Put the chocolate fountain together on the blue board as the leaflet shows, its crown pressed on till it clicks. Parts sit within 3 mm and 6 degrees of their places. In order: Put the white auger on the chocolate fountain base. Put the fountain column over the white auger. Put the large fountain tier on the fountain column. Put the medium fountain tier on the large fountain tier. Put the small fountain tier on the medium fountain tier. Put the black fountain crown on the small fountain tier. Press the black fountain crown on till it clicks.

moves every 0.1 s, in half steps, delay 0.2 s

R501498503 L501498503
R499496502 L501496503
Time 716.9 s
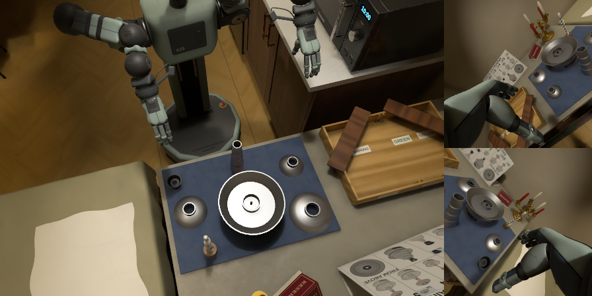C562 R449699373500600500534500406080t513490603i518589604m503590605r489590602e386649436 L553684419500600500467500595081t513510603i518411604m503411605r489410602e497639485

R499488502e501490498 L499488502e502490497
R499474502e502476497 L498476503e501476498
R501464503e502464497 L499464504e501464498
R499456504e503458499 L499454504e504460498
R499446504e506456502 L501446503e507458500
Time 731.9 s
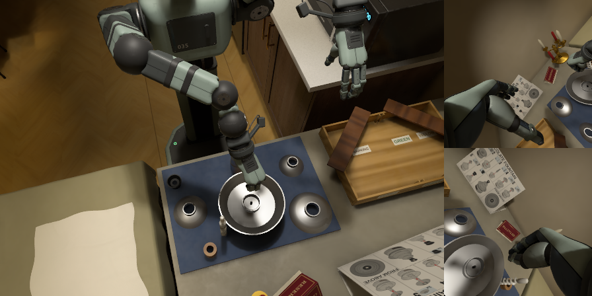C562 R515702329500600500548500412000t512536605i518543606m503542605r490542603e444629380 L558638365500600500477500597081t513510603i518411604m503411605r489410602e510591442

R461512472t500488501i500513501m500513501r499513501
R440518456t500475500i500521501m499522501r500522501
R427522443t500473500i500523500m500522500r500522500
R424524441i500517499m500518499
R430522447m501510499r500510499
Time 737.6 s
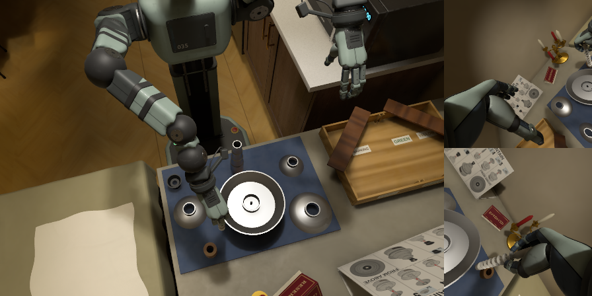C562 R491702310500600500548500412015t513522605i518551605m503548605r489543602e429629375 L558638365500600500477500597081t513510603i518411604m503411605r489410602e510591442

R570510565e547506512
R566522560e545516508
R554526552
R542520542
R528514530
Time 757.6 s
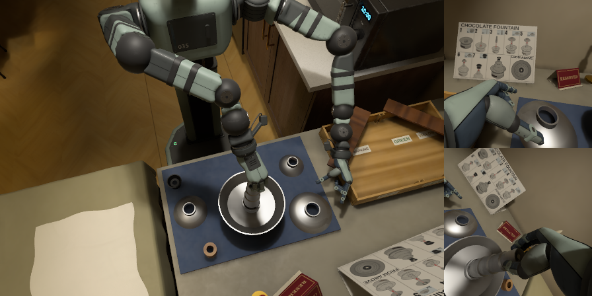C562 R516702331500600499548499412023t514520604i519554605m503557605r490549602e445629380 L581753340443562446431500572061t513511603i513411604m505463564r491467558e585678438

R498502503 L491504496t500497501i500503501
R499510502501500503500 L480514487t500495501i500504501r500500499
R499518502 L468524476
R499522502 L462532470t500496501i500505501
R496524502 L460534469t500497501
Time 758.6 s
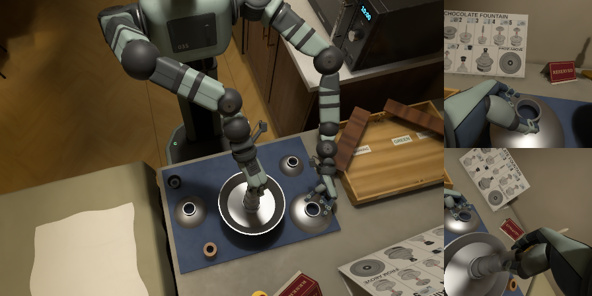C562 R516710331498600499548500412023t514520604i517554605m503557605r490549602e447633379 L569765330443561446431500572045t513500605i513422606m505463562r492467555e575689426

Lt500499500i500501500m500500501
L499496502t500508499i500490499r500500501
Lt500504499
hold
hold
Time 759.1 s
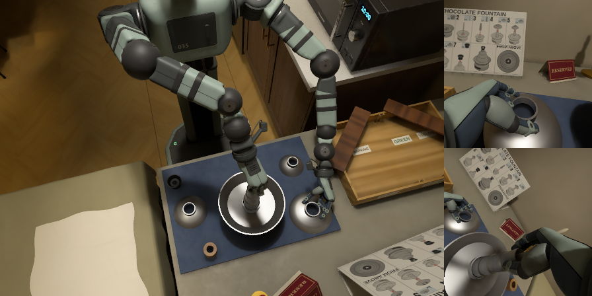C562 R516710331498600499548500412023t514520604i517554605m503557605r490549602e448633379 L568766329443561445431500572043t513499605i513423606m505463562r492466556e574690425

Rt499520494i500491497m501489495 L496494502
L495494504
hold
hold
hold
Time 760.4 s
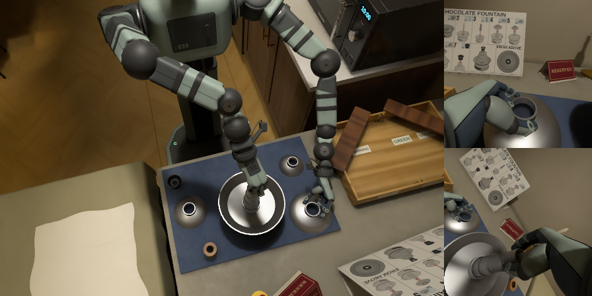C562 R516711331498600499548500412027t514517604i518555605m504559605r490550602e448633379 L567766329443561445431500572036t513494604i513427606m505463562r492466556e574689425

Rt499492500i500512500m500510500r500516500 Lt500501500i500504500
Rt499493500i499511500m500510500r500513500 Li500504500
Rm500505500r500510500 Lt500496500
Rm500502500r500506500 Lt500490499i500508499m500500498r500500498
Lt501484498i501513498m500500497
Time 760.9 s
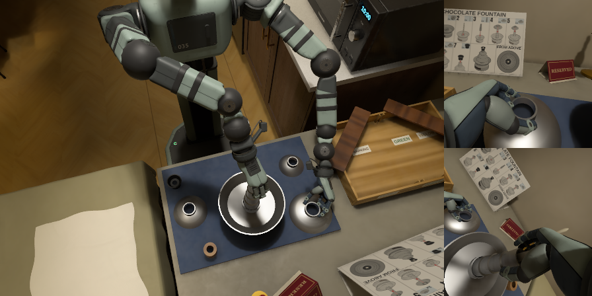C562 R516711331498600499548500412050t513508604i518570605m504572605r489569602e448633379 L568766329443561445431500572033t513493604i513431606m505463562r492466556e574689425

Lr500500497
R497488501 L499486502t501484498i501516498m500500497
R497468501 L497464501r500500498
R496442502 L497438501m500500497r500500498
R495418504e494470513 L497414505
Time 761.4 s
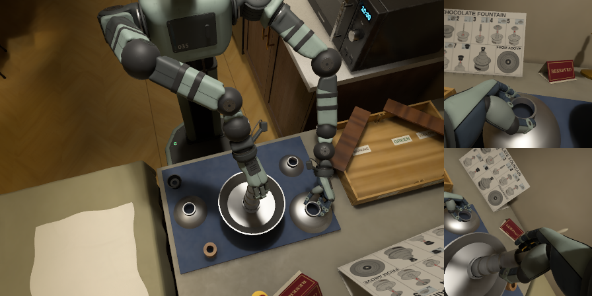C562 R516708331498600499548500412051t513507604i517571605m503572605r489572602e447632380 L567763329443562446431500572030t513490604i512432605m505463558r492466552e576687426

R488414504499502497500 L493398507m500500497r500500498
R473432501501506491500 L487392508
R453470498503512485500 L480390513500504500500m500500498r500500498e529446536
R430522497503516478500 L472394518500506500500
R417558499504520472500 L463396524500510500500m500499498r500499498
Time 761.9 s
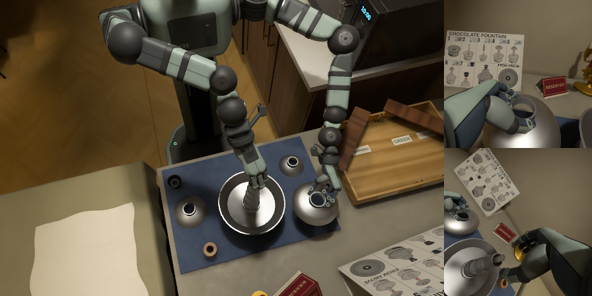C562 R513691331503600499545498411051t513507604i517571605m503572605r489572602e442624382 L566740330443562445431500572030t512490604i512432605m505463555r492466550e584672432

R413570498505522470500 L455400528500514500500
R413570501504522472500 L449406534500514500500
R415570502504522472500 L445412541499514502500
R416570500504522472500 L444414542499516502500r500499499
R416570500504522472500 L442416541500516500500
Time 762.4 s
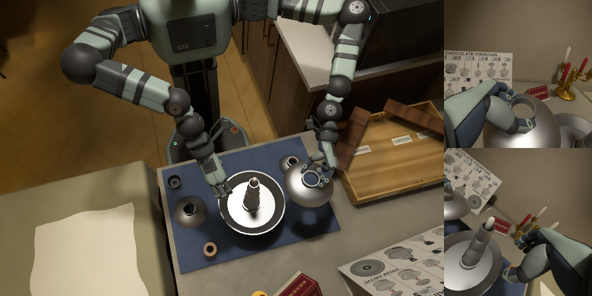C562 R490709330531595499523492403051t513507604i517571605m503572605r489572602e411632372 L554711339437561452440500580030t512490604i512432605m505462553r492465548e591658447

R416570500502524471500e404574497 L443420539500514500500
R416572500502524471500 L447428537500514500500
R420576503504522472500 L457442529500512500500
R424578507504520472500 L472460520
R429578511502522471500 L484476513502504501500
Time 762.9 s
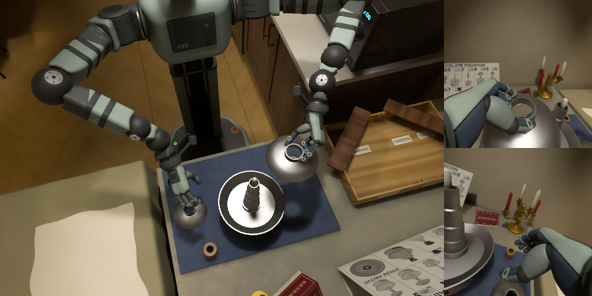C562 R471726330552585493501491400051t513507604i517571605m503572605r489572602e390647372 L541693349432561460450500586030t512490604i512432605m505462553r492464547e592652453

R433580511504522469500 L493486507
R439580513502522471500 L495492504500502500500
R445574514503520473500
R457560515503516478500
R472542510501512484500
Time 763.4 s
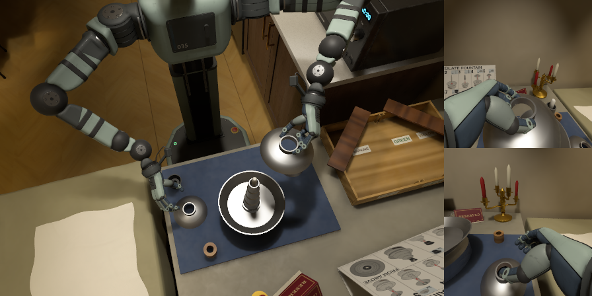C562 R452750334571568482478498402051t513507604i517571605m503572605r489572602e375671380 L538688351431562462452500588030t512490604i512432605m505462553r492464547e592650455

R484526506499508490500
R492512505
hold
R499500502
hold
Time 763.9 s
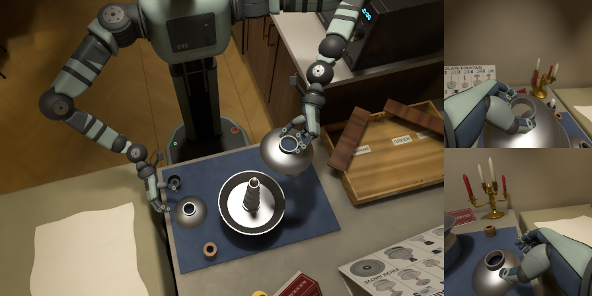C562 R447757335575562478472500404051t513507604i517571605m503572605r489572602e375678381 L538688351431562462452500588030t512490604i512432605m505462553r492464547e592650454

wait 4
R502498501 L501498503t500485498
hold
hold
hold
L483498489e496500476
Re498506503 L465498473
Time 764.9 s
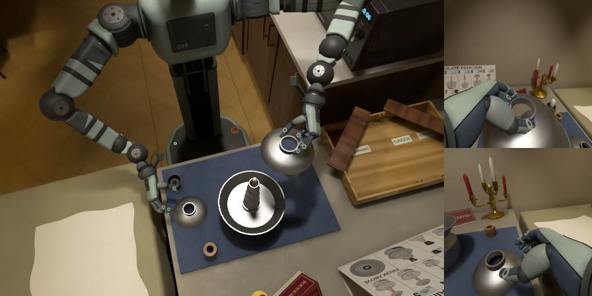C562 R448757335575562478472500404051t513507604i517571605m503572605r489572602e375678381 L538688351431562462452500588030t511490604i512432605m505462553r492464547e592650455

R499500502 L448500455501500498500
L436498444
L426498438
L426502438499500497500
L442522450
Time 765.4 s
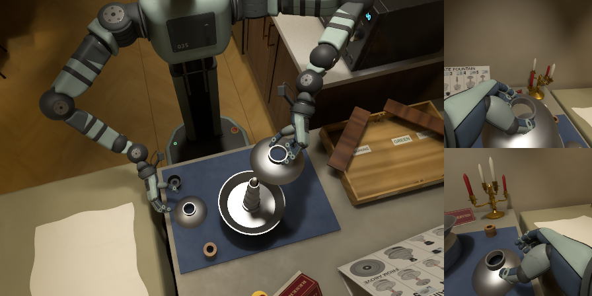C562 R448757335575562478472500404051t513507604i517571605m503572605r489572602e374679382 L526689341431562463453499588030t511490604i512432605m505462553r492464547e585646436

L461546468
L483566486500498500500
L496574499e494544480
L502578504t503485499i502515498e499550487
L502578504e498550489
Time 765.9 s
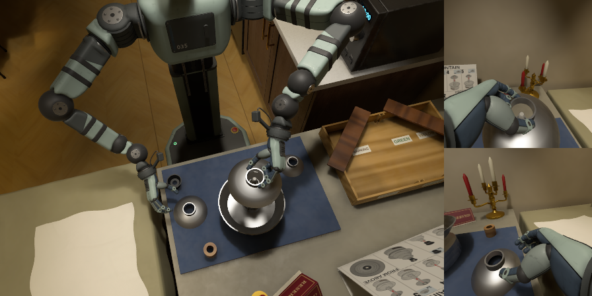C562 R447757335575562478472500404051t513507604i517571605m503572605r489572602e374679382 L514700331432563463452500588030t511490604i512432605m505462553r492464547e579651423

L501572503
L501566503
L501548503
L499528504
L499514504
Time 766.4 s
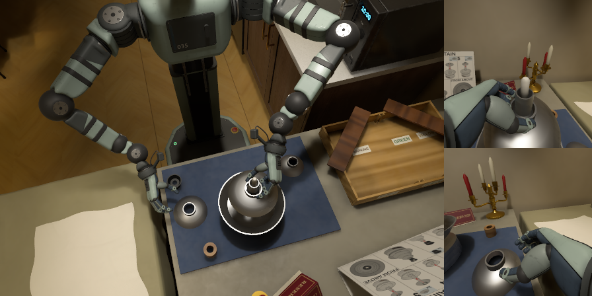C562 R447757335575562478472500404051t513507604i517571605m503572605r489572602e374679382 L514720331432563463452500588030t512490605i513432605m505462553r492464547e578661420

L501506503
hold
hold
hold
Ri500501500m500499500
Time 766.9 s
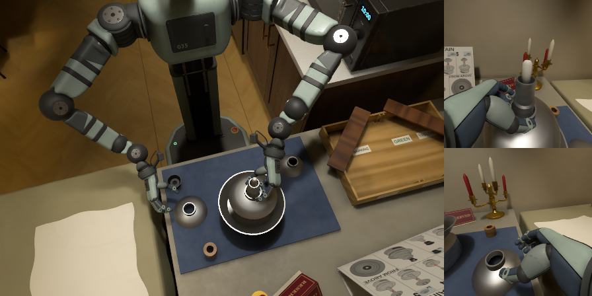C562 R447757335575562478472500404051t513507604i517571605m503572605r489572602e374679382 L514724331432563463452500588030t512490605i513432605m505462553r492464547e577663420

Rt500496501i499506501m500491498r500494499
Rt500490501i497512501m500472483r500477491
Rt500485499i496514499m501468467r502464471
Rt500487498i496510497m502478464r502471459
Ri498505498m501492476r502487466
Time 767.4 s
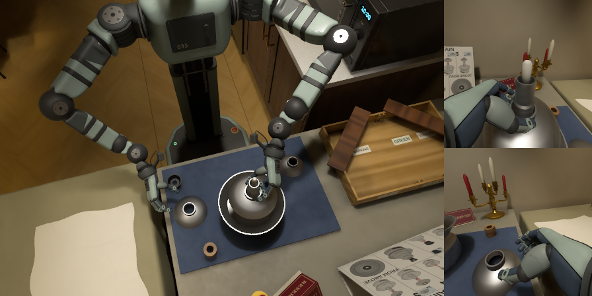C562 R447757335575562478472500404053t512500605i515582606m503551595r489555597e374679382 L514723331432563463452500588030t512490605i513432605m505462553r492464547e577663420

hold
Rm500500496r500500494
hold
hold
hold
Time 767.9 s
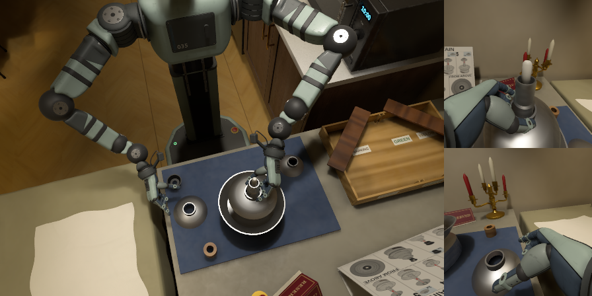C562 R447757335575562478472500404059t512489603i513586605m505537563r491534556e374679382 L514723331432563463452500588030t512490605i513432605m505462553r492464547e577663420

R517510496t500507501i500497500 L501510503
R534524489t500509501i500495500 L499522504
R543532485t500508501i500496500 L501530503
R542532487t500506500i500500499 L502530501
R537528491t500504500 L501530503
R529522495t500503500i500503498 L499528504502500501500
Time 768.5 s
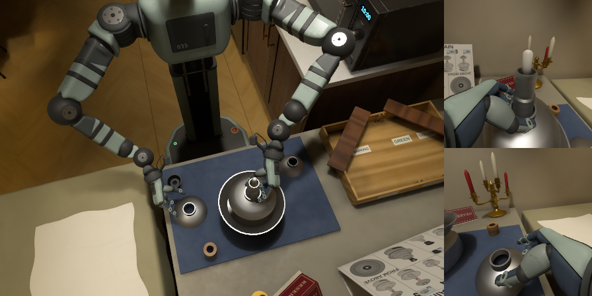C562 R455762332576562478472500404046t513498604i513578607m505537563r491534556e383684378 L514729331432563463452500588030t513490605i513432605m505462553r492464547e576666419

R514510500t500503500i500504499r500500499 L498526503
R503502502t500508501i500499500m500500498r500500498 L499522502
R499498502t500500501i500505498m501500500r500500499 L501512503
Rt500498500i500504498
Ri500505498m500500501r500500501 L501502503
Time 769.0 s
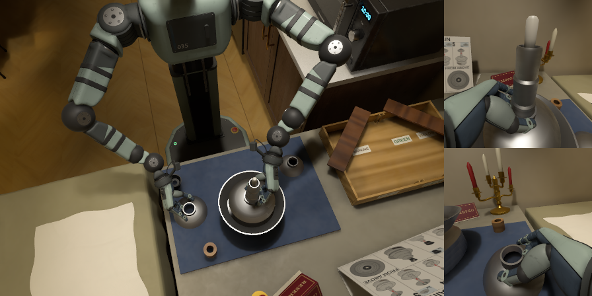C562 R460766330575562478472500404038t513505605i513576607m505537562r491534555e388687377 L514736331431563463452499588030t513490605i513432605m505462553r492464547e575669418

Ri500503498
Ri500503498
Ri500503498
Rt500503500i500504499
Rt500509500i500499500m500500498r500500498
Rt500514500i500492501m500500497
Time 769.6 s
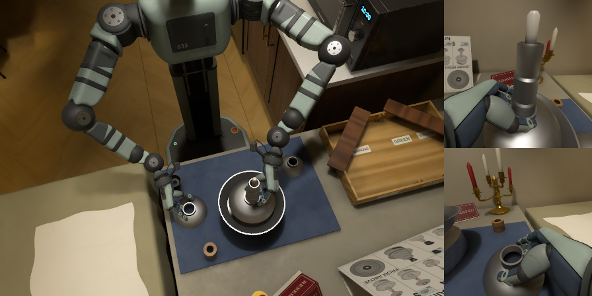C562 R460766330575562478472500404042t513502605i513577607m505537562r491534555e388687377 L514736331431563463452499588030t514490605i513432605m505462553r492464547e575670418

Rt500513500i500491501r500500497
Rt500493500i500510498m500500502r500500501 Lt499487499i500512499
Rt500498500r500500502 Lt500495500i500505500
Rt500505499i499507499m500500501r500500501 Lt500501500i501500500
Rt501513498i500495500m500500497r500500498 Li500499500
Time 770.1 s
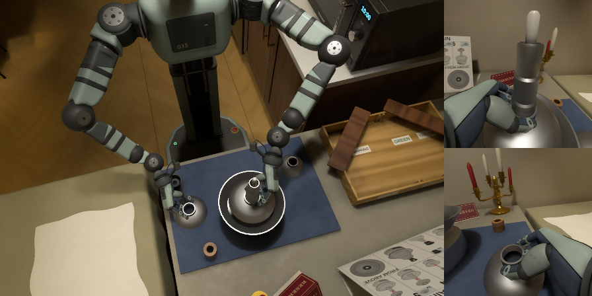C562 R460766330575562478472500404033t513509605i513574608m505537561r491534554e388687377 L514736331431563463452499588031t514490605i513432605m505462553r492464547e575670418

Rt500500499i500506498m500500501r500500501 Lt500501500
Rt500496500i500505498m500500501 Li500499500
Ri500502498m500500502 Lt500502500i500498500
Lt499506500i500493500m500501502r500501502
Ri500495500 Lt499508500i500491500m500501506r500501504
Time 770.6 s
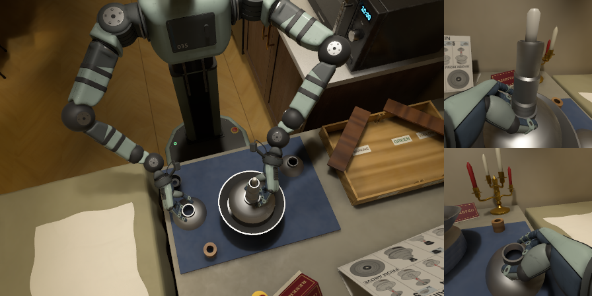C562 R460766330575562478472500404033t513512604i513580606m505537562r491534555e388687377 L514736331431563463452499588034t514493605i513430606m505462553r492464547e575670418

Ri500494500 L499498502m500502506r500501504
Ri500494500 Li499497500m500500506r500501505
Rt500499500i500495500 Lm500500504r500501505
Rt500501500i500498500
Rt500506500i500493500m500500499r500500499 Lm500500503
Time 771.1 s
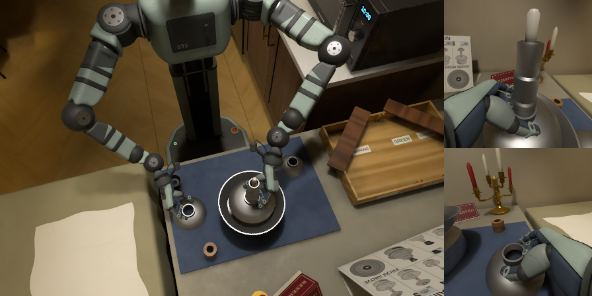C562 R460766330575562478472500404031t513511604i513573605m505537562r491534556e387687377 L514736331431563463452499588046t513501605i513421606m505464559r492466552e575670418

Rt501512499i501488500m500500497r500500497 Lm500499503
Rt501513498i501486499
Rm500500497r500500498
Rt501514498i501485498m500500497r500500498 Lm499499502
R499496502r500500498 L499498502
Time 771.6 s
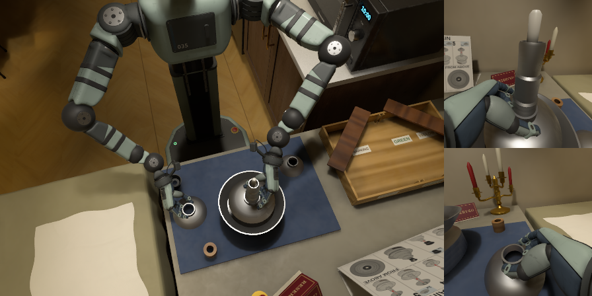C562 R460766330575562478472500404024t513515604i513568605m505537560r491534553e388687377 L514736331431563463452499588046t513501605i512421606m505463562r492466555e575670418

R499480502m500500497r500500498 L511486509
R499458502t501514497r500500498 L527472517m500500501
R502432501 L545458529
R507414504m500500498r500501498 L559448538m501501499e541472558
R513402506 L563466550500492500500e540488567
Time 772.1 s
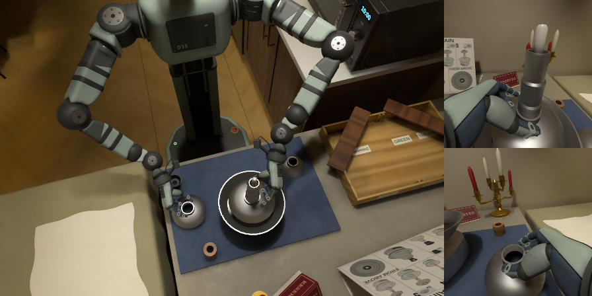C562 R460758330575562478472500404024t513515604i513567605m505537555r491534550e384681377 L520731334432563463452499588047t513501605i512421606m505463564r492466555e579666423

R520398506500496500500 L559494563500482500500e535502568
R527398506501490498500m500501499r500501498 L551528569498474499500m500500499
R532402506501488498500e484448502 L544554572497468501500
R536404507500488500500 L540564574497466501500
R542406508500486500500 L541562577498464499500
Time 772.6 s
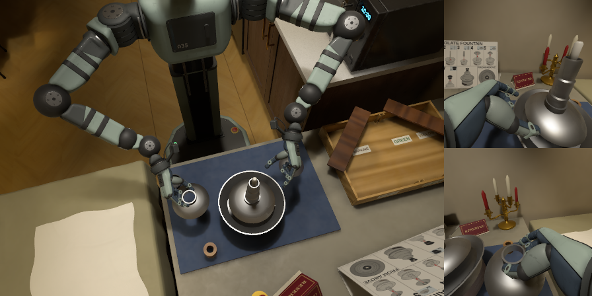C562 R466732331577561482477500403024t513515604i513567605m505538553r491536547e377665378 L536733349439562451436499577046t513501605i512421606m505463563r492466555e588668440

R544406510500486500500 L541558577498464499500
R544406510500488500500 L542556578497464501500
R544406510500488500500 L542550578497464501500
R542408508499488502500 L544544579498464499500
R538418508499488502500e522454500 L542538575498468499500
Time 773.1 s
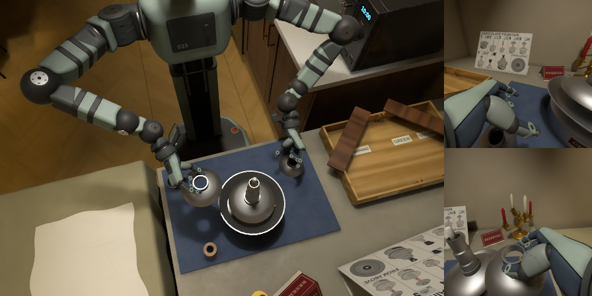C562 R478706333579561491489500401024t513515604i513567605m505538553r491536547e380649377 L549749369459562433414500552046t513501605i512421606m505463562r492466555e589679448

R532430506500490500500 L537530567497472501500
R523448505500492500500 L528520552497478501500
R514466504 L519510534498484499500e493524514
R507482504 L508504517498490499500e495518516
R501488503 L503502509e498510511
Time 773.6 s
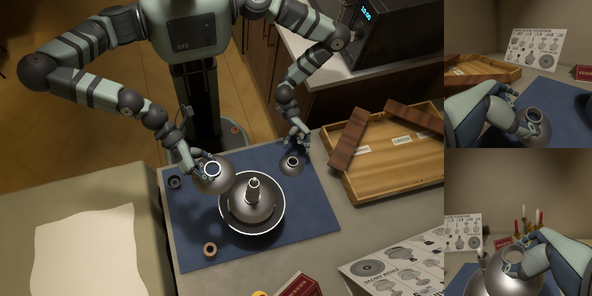C562 R486690335578562497497500400024t513515604i513567605m505538553r491536547e385639377 L559757385476562425405500530046t513501605i512421606m505463562r492466555e586689452

hold
hold
hold
hold
hold
hold
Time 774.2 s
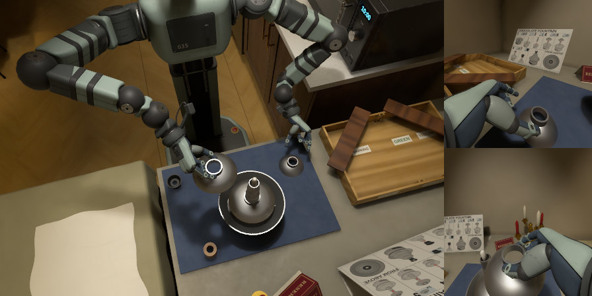C562 R487689335579562497497500400024t513515604i513567605m505538553r491536547e385638377 L560757386478562424404500528046t513501605i512421606m505463562r492466555e586690453

hold
R496500502
hold
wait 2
R522498500
R548498496501498498500
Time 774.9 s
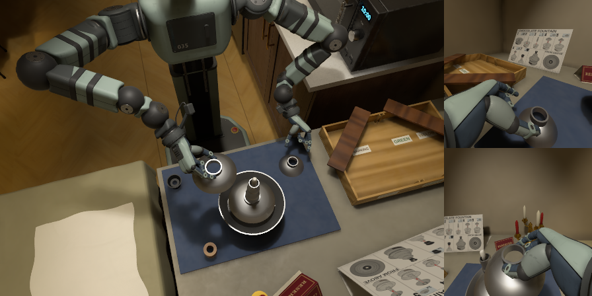C562 R486689335579562497497500400024t513515604i513567605m505538553r491536547e385638377 L560757386478562424404500528046t513501605i512421606m505463562r492466555e586690453

R575500491
R590502490502500501500
R596510491
R588522493e590520482
R552548498e559540483
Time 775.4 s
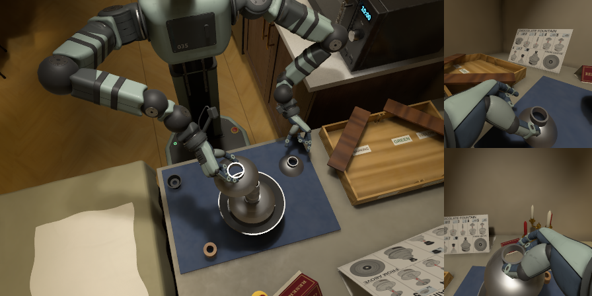C562 R507690332578562499498501400024t513515604i513567605m505538553r491536547e405637371 L560757386478562424404500528046t513501605i512421606m505463562r492466555e586690453

R514570500
R497576501
R494572501
R498554503
R498534503
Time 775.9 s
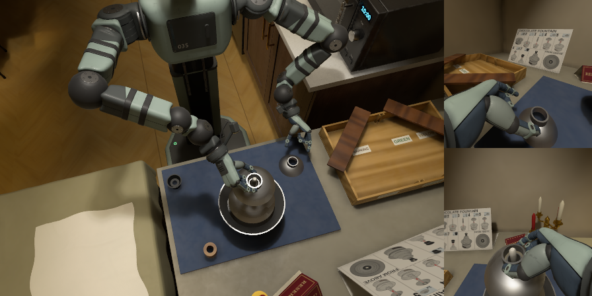C562 R514706331578562499498501400024t513515604i513567605m505538553r491536547e414646368 L560757386478562424404500528046t513501605i512421606m505463562r492466555e586690453

R498516503
R496508502
hold
hold
hold
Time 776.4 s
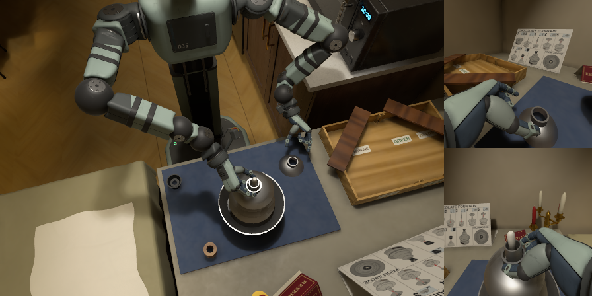C562 R514713331578562499498501400024t513515604i513567605m505538553r491536547e415652367 L560757386478561424404500528046t513501605i512421606m505463562r492466555e586690453

hold
hold
hold
R497496501
hold
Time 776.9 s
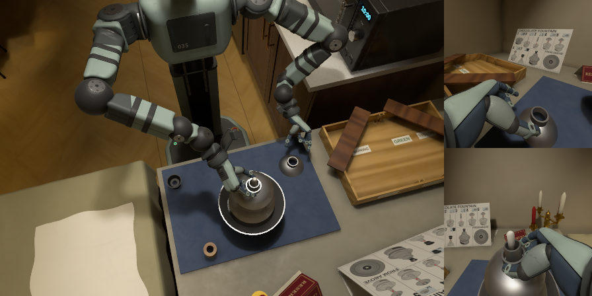C562 R514713331578562499498501400024t513515604i513567605m505538553r491536547e415652367 L560757386478561424404500528046t513501605i512421606m505463562r492466555e586690453

hold
hold
R497506501 L492512490t499498500i500502500
R497516501 L485526479t499497500i500503500
R497526501 L485532469t500497500i501503500
R497530501 L487532465t500497500i500503500
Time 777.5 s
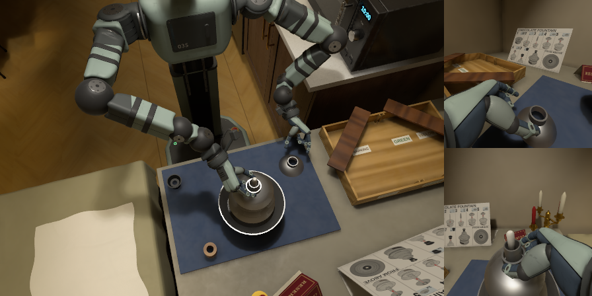C562 R514715331578562499497501400024t513515604i513567605m505538553r491536547e416652367 L559760383477561424404500529044t512499605i512423606m505463562r492466555e584692450

R499530502 L487526468t500497500i500503500
R498528503 L491518477t500499500i500499500
R496526502 L493510488t500497500i500503500
R496522502 Lt500501500i500500499
R496514502 Li500499500
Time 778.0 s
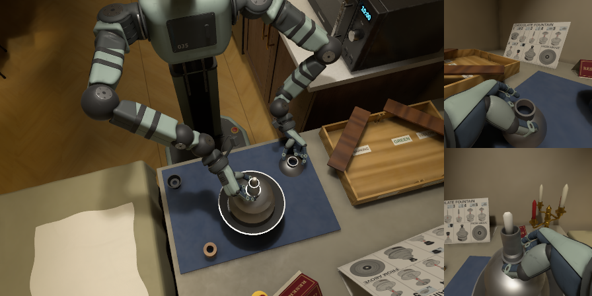C562 R514722331578562499498501400024t513515604i513567605m505538553r491536547e417657367 L556766376477561424404500529039t513496605i513425606m505463562r492466555e581695445

Lt500495500i500505500m500500499
Lt500501500i500501500m499500500
Lt500501500m500500501
Lt500501500m500500501
hold
hold
